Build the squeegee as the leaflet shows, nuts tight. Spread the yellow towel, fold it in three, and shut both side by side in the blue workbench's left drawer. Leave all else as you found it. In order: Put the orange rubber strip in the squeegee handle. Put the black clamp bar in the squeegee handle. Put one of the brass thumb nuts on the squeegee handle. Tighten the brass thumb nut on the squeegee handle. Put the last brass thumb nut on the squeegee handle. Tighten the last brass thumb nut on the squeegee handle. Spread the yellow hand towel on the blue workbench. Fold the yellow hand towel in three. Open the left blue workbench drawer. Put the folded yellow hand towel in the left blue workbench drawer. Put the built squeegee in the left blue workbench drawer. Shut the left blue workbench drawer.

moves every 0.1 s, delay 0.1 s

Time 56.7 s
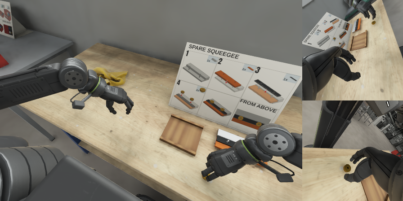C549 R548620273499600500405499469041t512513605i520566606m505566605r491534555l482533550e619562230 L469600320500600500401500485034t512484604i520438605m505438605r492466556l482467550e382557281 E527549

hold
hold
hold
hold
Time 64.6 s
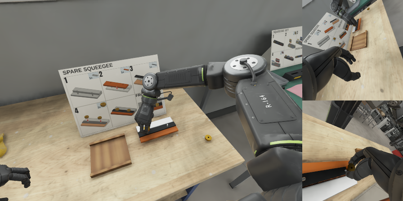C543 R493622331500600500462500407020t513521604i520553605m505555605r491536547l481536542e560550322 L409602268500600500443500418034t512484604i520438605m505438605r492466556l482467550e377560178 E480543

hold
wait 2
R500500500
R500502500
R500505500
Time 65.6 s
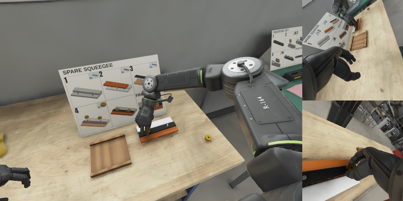C543 R493624331500600500462500407020t513521604i520553605m505555605r491536547l481536542e559552322 L409602268500600500443500418034t512484604i520438605m505438605r492466556l482467550e377560178 E480543

Ri500495499m499493497
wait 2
R501500499500511500500e508497498
R502499498499524500500
R502499498499542501500e532493492
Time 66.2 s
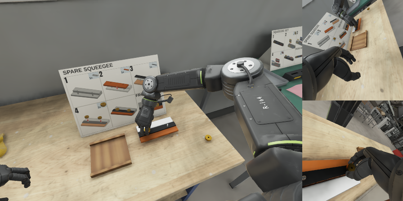C543 R493625331500600500462500408019t513521604i520553605m504554605r491536547l481536542e560552322 L409602268500600500443500418034t512484604i520438605m505438605r492466556l482467550e377560178 E480543

R502499498499555501500e544495487
R502499498500563501500
R502499498500563501500
R502499499500556501500e526483488
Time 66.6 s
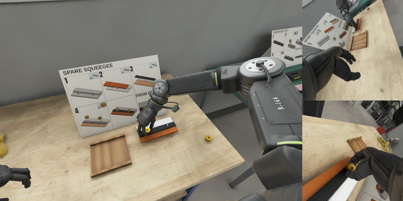C543 R493625331501600500419501442019t511522604i520552605m504555605r491536547l481536542e571550319 L409602268500600500443500418034t512484604i520438605m505438605r492466556l482467550e377560178 E480543

R501499499500547502500e514484492
R501499499500537502500e506484495
R500499499500529502500e502484497
R500499499500525501500e502492498
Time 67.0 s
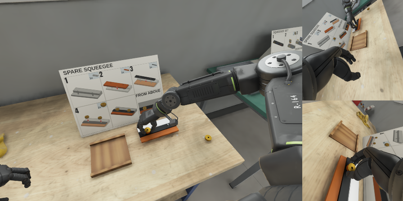C543 R493625331500600501400500496019t512522604i520553605m504556605r491536547l481536542e578544316 L409602268500600500443500418034t512484604i520438605m505438605r492466556l482467550e377560178 E480543

R500499499500523501500e505505498
R501499499500524501500e512521496
R501499499500528501500t503511497i499495498
R501499499500536500500
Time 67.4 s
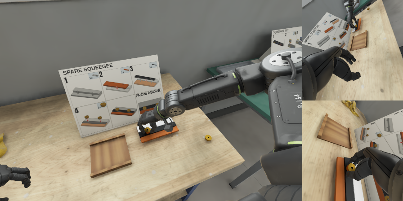C543 R493625331500600500403500523019t511522604i520553605m504555605r491536547l481536542e580544315 L409602268500600500443500418034t512484604i520438605m505438605r492466556l482467550e377560178 E480543

R501499499501545501500
R500499499501554501500
R500499500501561501500e477523511
R500499500501566501500e459511518
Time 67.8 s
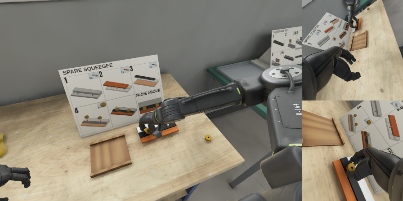C543 R493625331500600500422500563019t512522604i520553605m504555605r491536547l481536542e582554314 L409602268500600500443500418034t512484604i520438605m505438605r492466556l482467550e377560178 E480543

R500499500501568500500e440488524
R499499499502567500500e415452523
R500498500502566499500e400432514
R501498501502567498500e399432502
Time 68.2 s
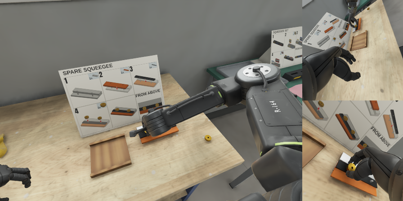C543 R492626330498600499485501599019t512522604i520553605m504555605r491536547l481536542e566552321 L409602268500600500443500418034t512484604i520438605m505438605r492466556l482467550e377560178 E480543

R502499501500566498500e414451493
R501499500500549498500e440471491
R501499500500528499500
hold
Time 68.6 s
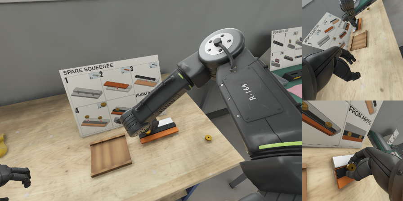C543 R493625331499600500553501585019t512522604i520553605m504555605r491536547l481536542e539534321 L410602268500600500443500418034t512484604i520438605m505438605r492466556l482467550e378560179 E480543

hold
R501499499500501499500
hold
hold
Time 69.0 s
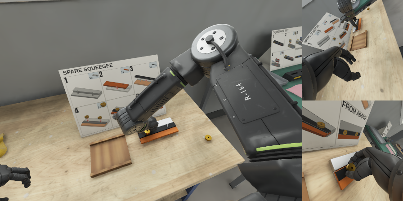C543 R493625331499600500561500580019t513522604i520552605m504555605r491536547l481536542e535533320 L409602268500600500443500418034t512484604i520438605m505438605r492466556l482467550e377560178 E480543

R502500499500499500500t502506499i499497500m500496499e497497499
R502499499500497500500t500499500i500499500m500499500e496492497
R502497499500489500500i500501500m500501500e496485495
R502495499500479500500t500499500i500502500m500502500
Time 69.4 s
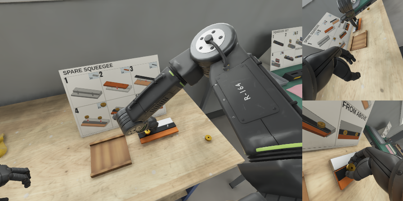C543 R493625331500600500560500580020t513521604i520553605m504555605r491536547l481536542e534532320 L409602268500600500443500418034t512484604i520438605m505438605r492466556l482467550e377560178 E480543

R502492499500463500500t500498500i500502500m500503500
R502491499500448500500t500498500i500503500m500503500e541491500
R502491499499438500500t499495500i500507500m500505500r500500501l500499503e567508504
R502493499500434500500m501504500r500498505l500499502e584525503
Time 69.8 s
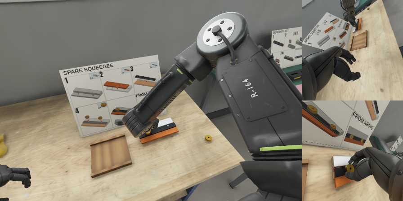C543 R493623331500600500529500596026t513518604i520555605m504558605r491536547l481536542e539527319 L410602268500600500443500418034t512484604i520438605m505438605r492466556l482467550e378560178 E480543

R502495499500432501500t500498500i500505500m501503500r500499504l500499504e592537498
R502497500501432501500l501498505e588541490
R503498501501432501500t500501500r500500502e574537485
R503499501501433502500l500500502e554526484
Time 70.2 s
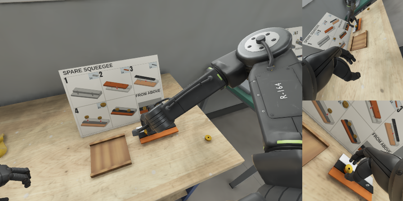C543 R492622330501600498455502589034t513515604i520562605m505562605r491535551l481534546e565536319 L409602268500600500443500418034t512484604i520438605m505438605r492466556l482467550e377560178 E480543

R502498501501443503500r500500502l500500501
R501498501501454503500l500500501
R500497501500463503500r500500502e488472499
R500497502500468502500l501500501e484476501
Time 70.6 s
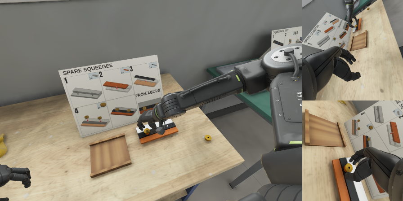C543 R493622330502600499412502547034t512516604i520562605m505562605r491534553l481533549e578539315 L409602268500600500443500418034t512484604i520438605m505438605r492466556l482467550e377560178 E480543

R500498503501468501500e498507502
R500498503501463501500r500500501e512539502
R501499500500458501500
R502498499499450501500
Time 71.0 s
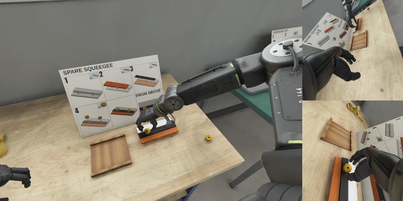C543 R493622331502600501400502505033t512516604i520562605m505562605r491534555l482533550e577538316 L409602268500600500443500418034t512484604i520438605m505438605r492466556l482467550e378560178 E480543

R502498499499443502500
R500498498499436502500
R499499498499433502500e456516517
R499501498499431501500e445506517
